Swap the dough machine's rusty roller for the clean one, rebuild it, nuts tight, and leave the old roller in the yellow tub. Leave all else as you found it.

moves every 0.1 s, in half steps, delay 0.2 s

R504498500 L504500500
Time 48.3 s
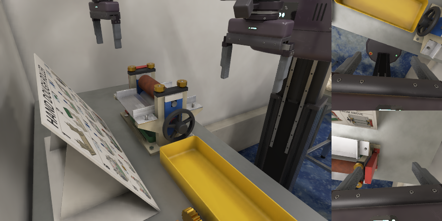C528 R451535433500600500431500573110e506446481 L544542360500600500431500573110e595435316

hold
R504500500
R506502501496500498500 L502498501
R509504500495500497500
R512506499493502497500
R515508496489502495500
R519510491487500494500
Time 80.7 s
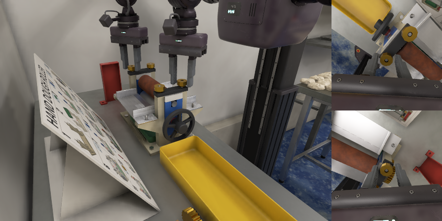C528 R471551420500600500417500555037e478459491 L509552384500600500417500556037e563439350

hold
hold
L502498501500500500492
R502500501500500500492
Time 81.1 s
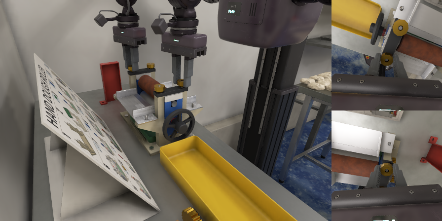C528 R471551420500600500429500571026e478460491 L510552384500600500430500572026e563438351

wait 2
R502500501500450500500e505486494 L502498501500450500500
R502500501500400500500 L502498501500400500500
R502500501500382500500e511478492 L502498501500382500500
R502500501500382500500 L502498501500382500500
R502500501500382500500e511478490 L502498501500382500500
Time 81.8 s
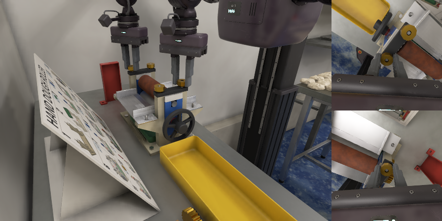C528 R471551420500600500409500541026e479457490 L510552384500600500409500542026e563440349

R502500501500382500500 L502498501500382500500
R502500501500382500500 L502498501500382500500
R502500501500382500500e503494493 L502498501500382500500e493522486
R502500501500382500500e500500496 L502498501500382500500
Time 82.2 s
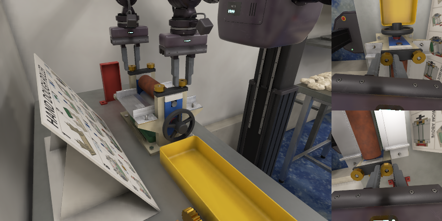C528 R471551420500600500411500454026e481452489 L510551384500600500411500455026e562446343

R502500501500382500500e499502497 L502498501500382500500
R502500501499382502500e499502497 L502498501500382500500
R502500501499382502500e499502497 L502498501500380500500
R502500501500382500500e499502497 L502498501500382500500
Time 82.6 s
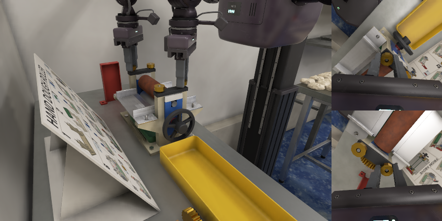C528 R471551420500600500481500402026e482451488 L510551384500600500479500402026e562451340

R502500501500380500500e499502497 L502498501500382500500
R502500501500380500500e499502497 L502498501500382500500
R502500501500382500500e499500497 L502498501500382500500
R502500501500382500500e496506498 L502498501500382500500e495500502
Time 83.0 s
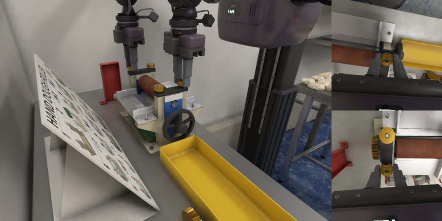C528 R471551420500600500565500424026e482451488 L510551384500600500564500423026e561456337

R502500501500382500500 L502498501500382500500e496496505
R502500501498382499500e499504497 L502498501500380500500e496506500
R502500501500382500500 L502498501500380500500e496500503
R502500501500382500500e496506498 L502498501500382500500e496500503
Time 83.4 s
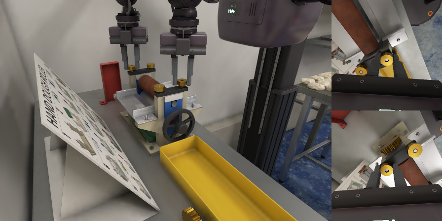C528 R471551420500600500600500504026e483450488 L510551384500600500600500502026e561457336

R502500501500388500511 L502498501500388500511e497502501
R502500501500422500500e500502496 L502498501500422500500
R502500501500460500500 L502498501500460500500
R502500501500484500500
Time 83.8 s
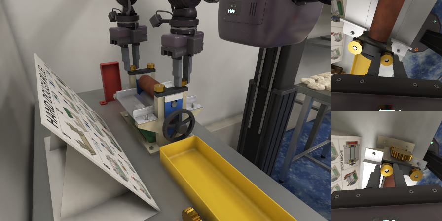C528 R471551420500600500561500579026e483450488 L510551384500600500562500579026e561457336

L502498501500496500500
hold
hold
hold
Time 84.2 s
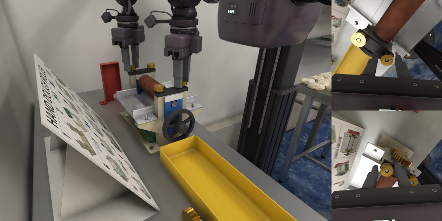C528 R471551420500600500545500589037e483450488 L509551384500600500546500589037e560458336

hold
R502498501500550500500 L502500501500550500500e498488508
R502498501500600500500 L502500501500600500500
R502498501498616499500 L502498501500618500500
R502498501500618500500 L502498501500618500500e500478513
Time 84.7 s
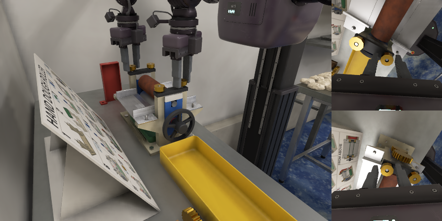C528 R471551420500600500567500575037e482451488 L509551384500600500567500574037e561457336

R502498501500618500500 L502498501500618500500
R504500502500618500500e490520502 L504500502500618500500e501478516
R504500502500618500500 L504500502500618500500
R502498501500618500500e492516498 L502498501500618500500
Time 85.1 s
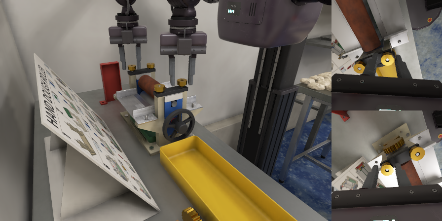C528 R471551420500600499600500495037e479457490 L509551384500600500600499493037e561452339

R502498501500618500500e498502495 L502498501502618501500
R502498501500618500500 L502500501502618501500
R504498500500618500500e501498494 L504498500500618500500e501476521
R502500501500618500500 L503498499499618502500
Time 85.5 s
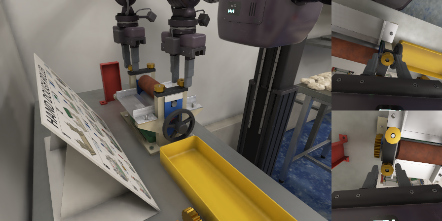C528 R471551420500600499558499419037e478459491 L509551384500600500557500418037e562447342

R502498501500618500500e502498492 L502498501500618500500e502476525
R504500502500620500500e503496495 L502500501500618500500
R504498502500618500500 L502498501500618500500e497496505
R502498501501618498500e498502495 L504498500500618500500
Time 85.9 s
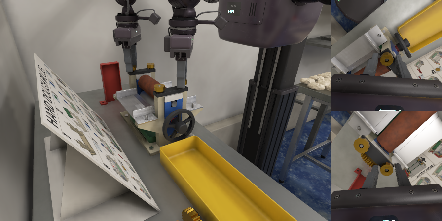C528 R471551420500600499472499404037e478459491 L509551384501600500471500404037e563442347

R501498498501618498500 L503500499502618501500e496504498
R503498499500618500500e501496494 L502500501500618500500e496504498
R504500502500618500500e502500496 L502498501500618500500e496506498
R504498502500618500500e500500496 L502498501500618500500
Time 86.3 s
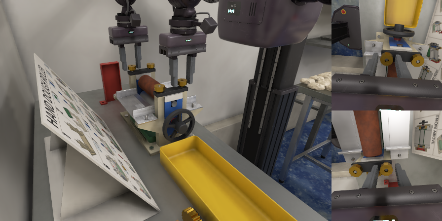C528 R471551420500600500408500462037e478460491 L510551384500600500407500463037e563440348

R502498501500618500500e500500496 L502498501500618500500
R502498501500612500484 L502498501500612500484
R504500502500580500500 L504500500500580500500
R502500501500542500500 L502500501500544500500
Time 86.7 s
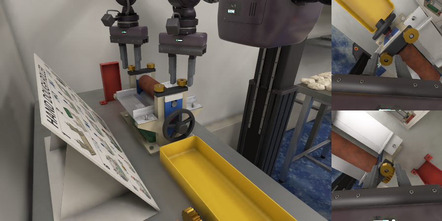C528 R471551420500600500412500548037e478459491 L509551384500600500413500549037e563438350

R502500501500516500500 L502498501500518500500
R503498499500504500500
hold
hold
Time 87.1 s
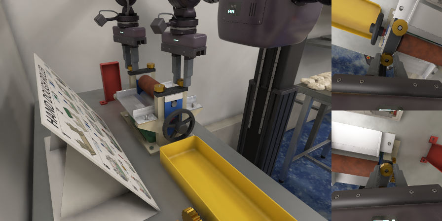C528 R471551420500600500430500571026e477461491 L510551384500600500432500573026e563436353

L502498501500500500492
R502498501500500500492
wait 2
R502498501500450500500e506486492 L502498501500450500500
R502498501500400500500 L502498501500400500500
R502498501499384502500 L502498501500384500500
R502498501499382502500e511476492 L502498501500382500500
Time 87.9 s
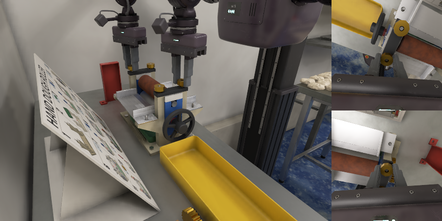C528 R471551420500600500420501560026e478460491 L510551384500600500421501562026e563437352

R502498501500382500500 L502498501499382502500
R502498501499382502500 L502498501499382502500e493522481
R502498501499382502500 L501498503500382500500
R502498501500382500500e515476487 L501498503500382500500
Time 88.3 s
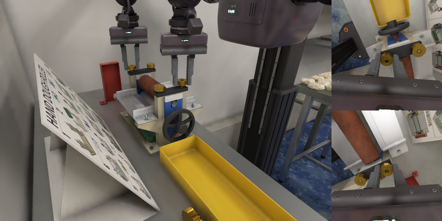C528 R471551420501600500403500476026e480455490 L510551384500600500402500478026e563443346

R502498501499382502500e508490493 L502498501499382502500
R502498501499382502500 L502498501500382500500
R502498501500382500500e497502496 L500498500500382500500e493520488
R502498501499380502500 L500498500499382502500
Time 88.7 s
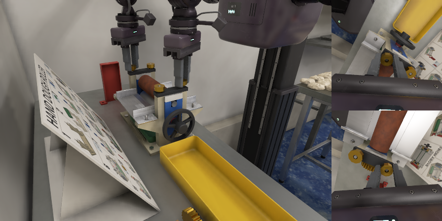C528 R471551420500600500458500409026e482451488 L510551384500600500456500410026e562448341

R502498501500382500500e498504499 L500498500500380500500
R502498501500382500500 L500498500500380500500
R502498501500382500500e498504499 L500498500498382499500e493518492
R502498501500382500500 L500498500498382499500
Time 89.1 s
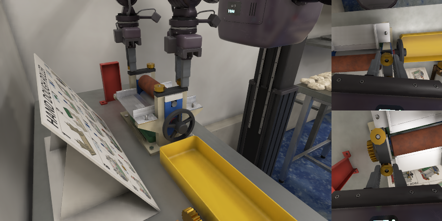C528 R471551420500600500545500411026e482451488 L510551384500600501544500410026e561453338

R502498501500382500500e498502499 L500498500498382499500e494514495
R502498501500380500500 L502498501500382500500e496500503
R502498501500380500500e498502499 L502498501498382499500e496498503
R502498501500382500500e496506500 L502498501498382499500e495504502
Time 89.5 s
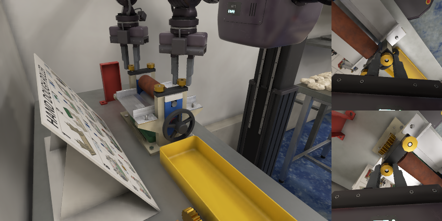C528 R471551420500600500598500480026e482451488 L510551384500600500598500478026e561457336

R502498501500382500500e496506498 L502498501500382500500e498498504
R502498501500388500511 L502498501500388500511
R502498501500422500500 L502498501500422500500
R502498501500460500500 L502498501500460500500e498502499
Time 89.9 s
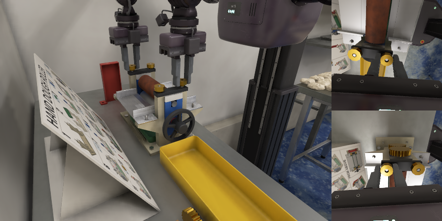C528 R471551420500600500576500564026e482451488 L510551384500600500578500563026e561457336

R502498501500484500500 L502498501500484500500
hold
hold
hold
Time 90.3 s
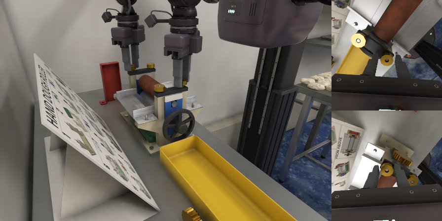C528 R471551420500600500546500589037e483449488 L509551384500600500548500588037e561458336

hold
R502498501500550500500 L502498501500550500500
R502498501500600500500 L502498501500600500500
R502500501500618500500 L502500501500616500500e500478513
R502500501500618500500 L504500502500618500500
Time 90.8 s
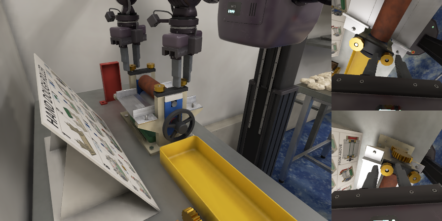C528 R471551420500600500567500574037e483450488 L509551384500600500569500572037e561457336

R502498501500618500500 L502498501500618500500
R504498502500618500500e489520504 L502498501500618500500e499478515
R504498502499618502500 L502498501500618500500
R504498502499618502500 L504498502499620502500
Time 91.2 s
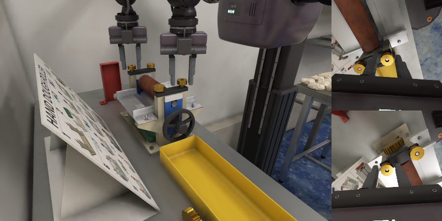C528 R471551420501600500600499493037e479456490 L509551384501600500600499492037e561453338

R502500501500618500500e497508496 L504500502499618502500e501478516
R502500501500618500500e501498494 L502500501500618500500
R503498499500618500500e501498494 L502498501500618500500
R502498501500618500500e500500496 L503498499502618501500
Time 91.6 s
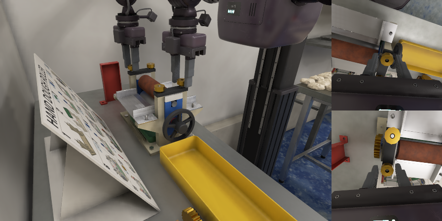C528 R471551420500600500557500418037e478459491 L509551384500600499555500417037e562448342

R502498501500618500500e497504496 L503498499500618500500
R502498501500618500500e500500496 L502498501500618500500
R502500501500618500500e500502496 L501498503500618500500e499490513
R504498502500618500500e501498494 L502498501500618500500
